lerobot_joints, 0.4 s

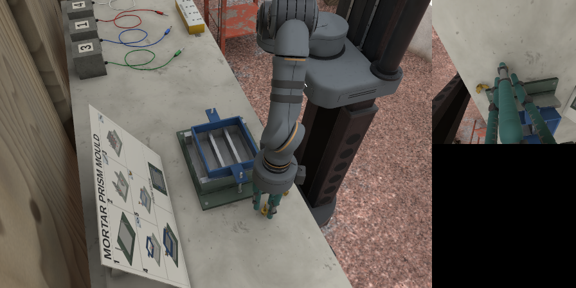R joints 2 -69 50 94 -11 41 -67, 373 371 30, 0 0 -100, 83 56 0, 34. Torso joints 812. Base. Camera 670 805 894, -21 -61 -77, -95 31 1
{"j1.pos": 1.5, "j2.pos": -68.9, "j3.pos": 50.3, "j4.pos": 94.5, "j5.pos": -10.5, "j6.pos": 40.9, "j7.pos": -67.1, "grip.pos": 26, "t1.pos": 812.2, "forward.pos": 0.0, "left.pos": 0.0, "turn_left.pos": 0.0}

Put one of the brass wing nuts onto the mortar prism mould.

{"j1.pos": 1.7, "j2.pos": -69.1, "j3.pos": 52.1, "j4.pos": 94.3, "j5.pos": -9.9, "j6.pos": 38.9, "j7.pos": -66.4, "grip.pos": 0, "t1.pos": 812.2, "forward.pos": 0.0, "left.pos": 0.2, "turn_left.pos": 0.0}
